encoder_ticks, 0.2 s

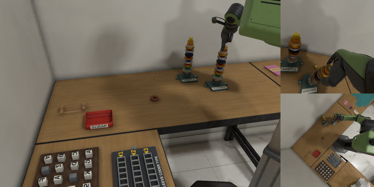R joints -8 34 128 -104 72, 385 -356 252, 1 2 -100, 48 -88 -1, 28, tips 15 21 124, 17 84 126, 7 44 74, -10 40 66. Torso joints 859. Base. Camera -159 684 704, 63 -54 -56, -66 -75 -2
1954,2437,3507,866,2862,28,15,21,124,17,84,126,7,44,74,-10,40,66,859,0,0,2048

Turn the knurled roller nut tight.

1924,2451,3529,854,2896,22,16,21,124,15,70,125,7,44,73,-10,40,66,859,0,0,2047
